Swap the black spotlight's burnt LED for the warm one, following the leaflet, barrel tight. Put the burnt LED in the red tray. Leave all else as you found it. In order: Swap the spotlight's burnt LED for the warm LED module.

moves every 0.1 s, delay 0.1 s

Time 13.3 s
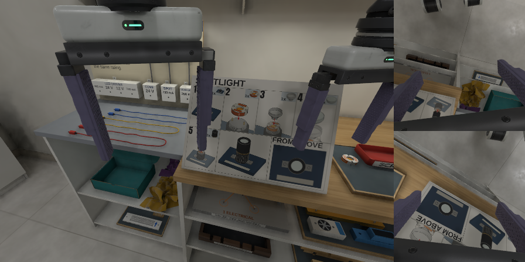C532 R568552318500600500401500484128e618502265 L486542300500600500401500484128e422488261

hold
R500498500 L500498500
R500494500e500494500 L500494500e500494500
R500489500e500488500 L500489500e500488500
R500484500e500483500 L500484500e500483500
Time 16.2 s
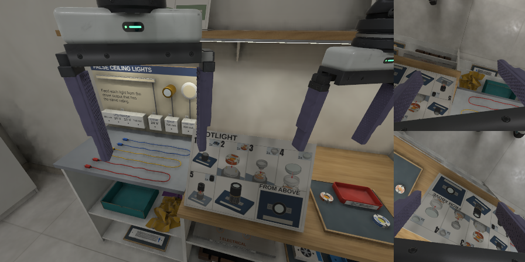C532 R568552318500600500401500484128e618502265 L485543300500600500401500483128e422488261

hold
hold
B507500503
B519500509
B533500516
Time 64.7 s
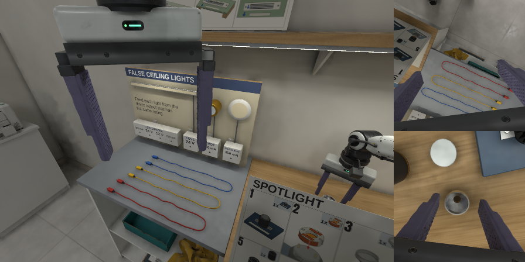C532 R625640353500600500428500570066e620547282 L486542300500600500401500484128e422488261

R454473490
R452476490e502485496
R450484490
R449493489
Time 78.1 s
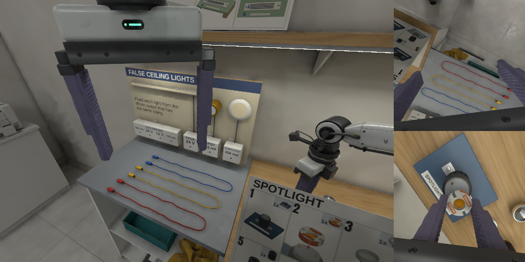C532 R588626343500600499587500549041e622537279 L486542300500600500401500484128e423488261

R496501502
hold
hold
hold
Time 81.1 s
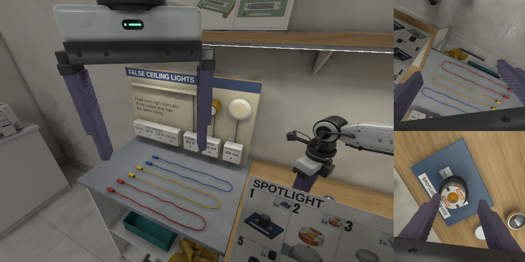C532 R591626345500600501585500552064e621538281 L486542300500600500401500484128e423488261

R551508510e503503497
R550515510
R547520510
R544525509
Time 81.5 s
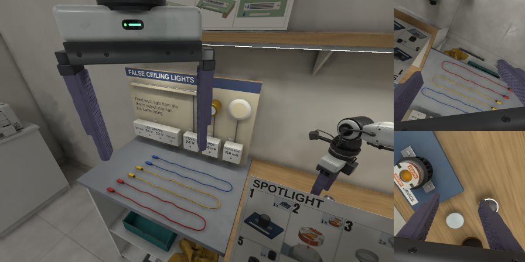C532 R612630350500600500585500552067e623539279 L486542300500600500401500484128e422488261

R538523508
R530518507
R516510504
R505503502
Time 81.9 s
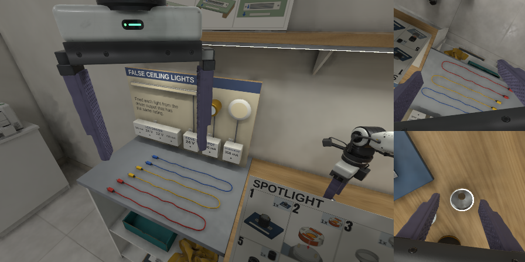C532 R627639353500600500585500552067e620545282 L486542300500600500401500484128e422488261

hold
hold
R500500500500500500500
hold
R500503500500500500493
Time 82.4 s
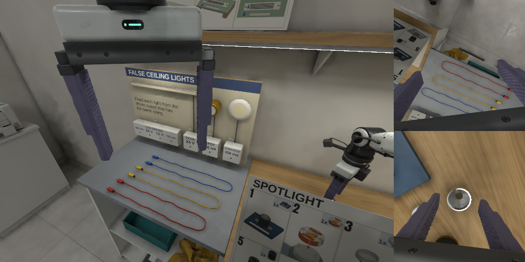C532 R627639353500600500585500552067e619546283 L486542300500600500401500484128e422488261

R500508500
R500512500
R500513499
R500510500
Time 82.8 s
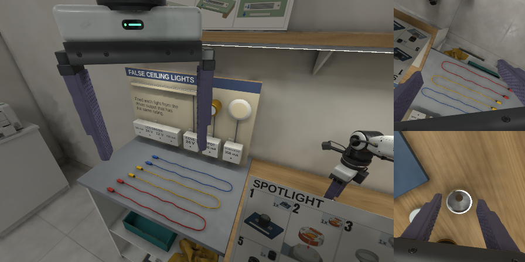C532 R627643353500600500585500552060e618547284 L486542300500600500401500484128e422488261

R500505501
R499503500
hold
hold
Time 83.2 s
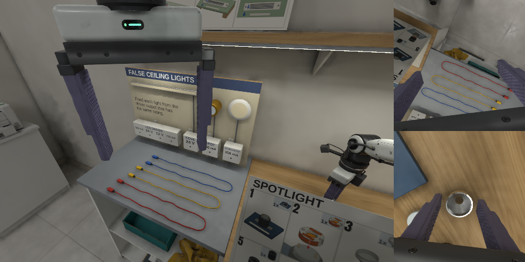C532 R627645353500600500585500552060e618549284 L486542300500600500401500484128e422488261

hold
R500499500500500500474
hold
hold
hold
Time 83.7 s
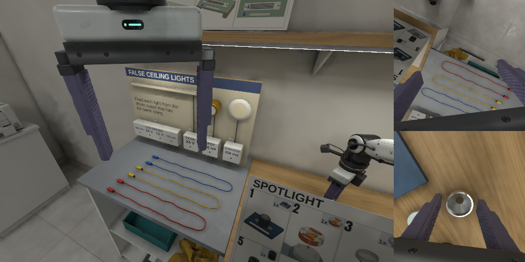C532 R627645353500600500585500552060e618549284 L486542300500600500401500484128e422488261

hold
hold
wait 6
R500495500
R500489500
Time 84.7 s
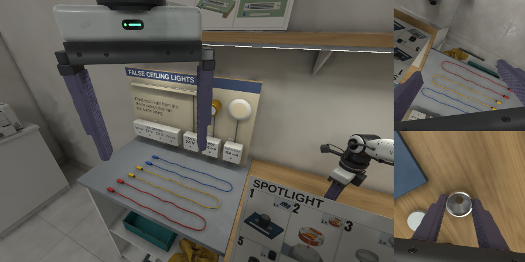C532 R627645353500600500585500552043e618549284 L486542300500600500401500484128e422488261

R500487500
R499489500
R500493500
hold
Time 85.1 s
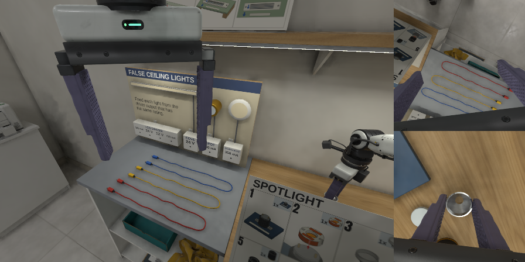C532 R627640353500600500585500552043e619547283 L486542300500600500401500484128e422488261

hold
hold
R488490498
R475479495
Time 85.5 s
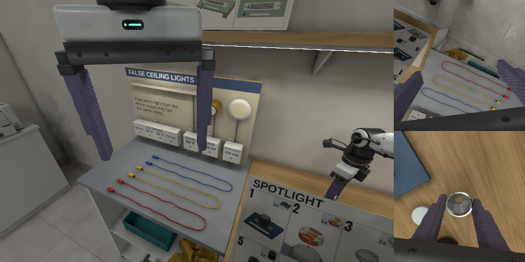C532 R627639353500600500585500552043e619546283 L486542300500600500401500484128e422488261

R467471493
R462469491e506483492
R459470491e503483495
R456474490
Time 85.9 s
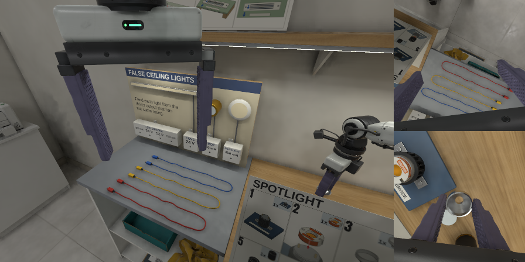C532 R612627350500600501585499552043e623540278 L486542300500600500401500484128e422488261

R453484489
R451494490
R459502492
R471505494
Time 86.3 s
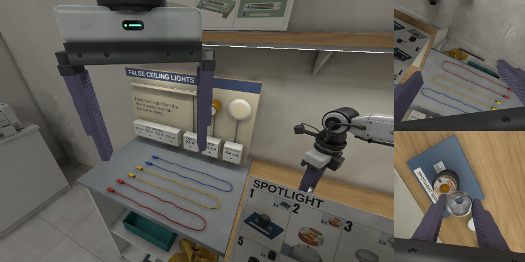C532 R591621345501600501585499552043e622536279 L486542300500600500401500484128e423488261

R485504497
hold
hold
hold
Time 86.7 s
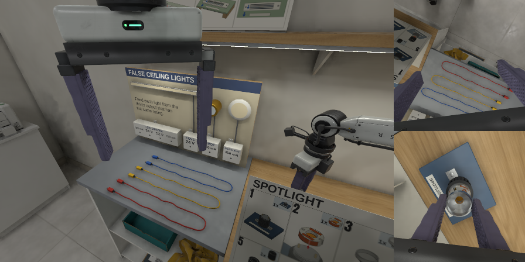C532 R586622344500600500585500552043e621536281 L486542300500600500401500484128e422488261

R500504500
R500508500
R500509500
R500508500
